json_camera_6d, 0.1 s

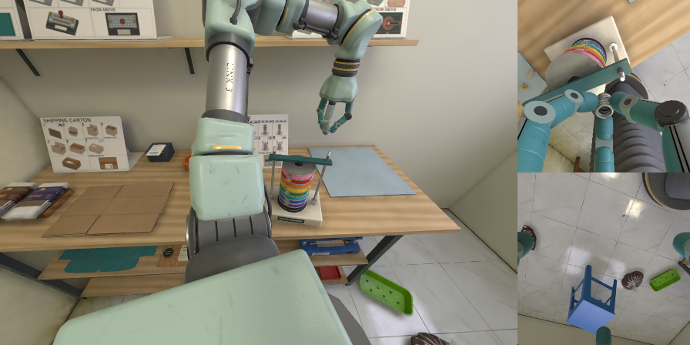R 394 579 -171, 1 76 65, 15 -65 75, 140, tips 0 -79 146, 67 39 146, -68 39 147. L 215 -138 537, 0 75 66, 100 5 -5, 13, tips 0 15 146, 13 -7 145, -13 -7 146. Base. Head 74 41. Camera 647, 0 -76 -66
{"right": {"position": [0.394, 0.579, -0.171], "rotation": [-0.989, -0.090, 0.116, 0.147, -0.648, 0.748], "gripper": 0.140, "thumb": [0.000, -0.079, 0.146], "index": [0.067, 0.039, 0.146], "middle": [-0.068, 0.039, 0.147]}, "left": {"position": [0.215, -0.138, 0.537], "rotation": [0.066, -0.658, 0.750, 0.998, 0.047, -0.047], "gripper": 0.013, "thumb": [0.000, 0.015, 0.146], "index": [0.013, -0.007, 0.145], "middle": [-0.013, -0.007, 0.146]}, "base": [0.000, 0.000, 0.000], "head": [1.285, 0.714]}

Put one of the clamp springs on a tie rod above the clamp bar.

{"right": {"position": [0.394, 0.579, -0.171], "rotation": [-0.989, -0.090, 0.116, 0.147, -0.648, 0.748], "gripper": 0.140, "thumb": [0.000, -0.079, 0.147], "index": [0.067, 0.039, 0.146], "middle": [-0.068, 0.039, 0.147]}, "left": {"position": [0.237, -0.113, 0.540], "rotation": [0.098, -0.651, 0.753, 0.995, 0.062, -0.076], "gripper": 0.000, "thumb": [0.000, 0.007, 0.142], "index": [0.004, -0.002, 0.141], "middle": [-0.003, 0.000, 0.141]}, "base": [0.000, 0.000, 0.000], "head": [1.283, 0.714]}
